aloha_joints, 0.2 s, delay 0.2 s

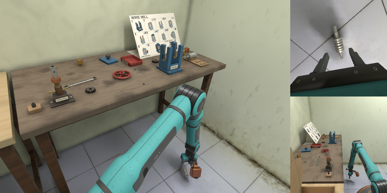R joints 52 66 94 -1 20 130, 544 -632 113, -1 0 -100, -4 -100 0, 64. Base. Camera -162 -119 1257, 81 -18 -55, -19 -98 4
[0.916, 1.152, 1.633, -0.014, 0.351, 2.276, 0.58, 0.000, 0.000, 0.000]

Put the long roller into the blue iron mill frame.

[0.916, 1.215, 1.595, -0.016, 0.323, 2.279, 0.58, 0.000, 0.000, 0.000]
